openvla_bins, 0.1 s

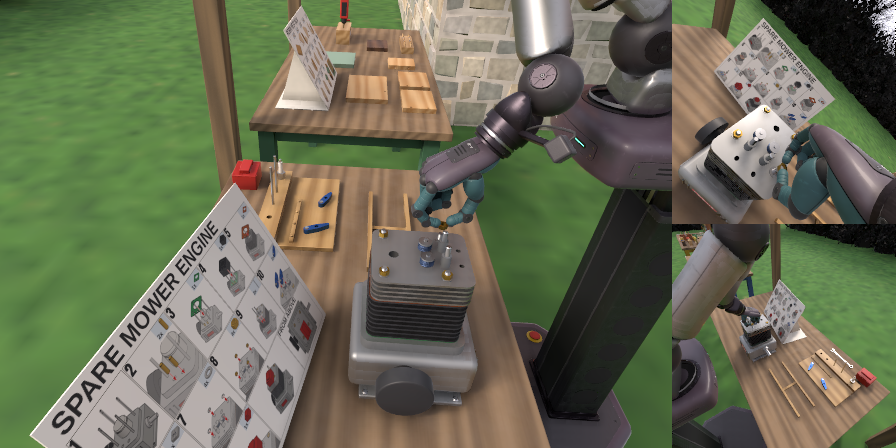R 157 4 666, -3 81 59, -99 5 -11, 2, tips 17 34 107, 18 57 108, 6 45 63, -10 43 56, -22 41 51. Base. Camera 628, 3 -81 -59

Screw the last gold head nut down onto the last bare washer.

128 128 128 128 128 128 0 128 128 128 128 128 128 128 128 128 128 128 128 128 128 128 128 128 128
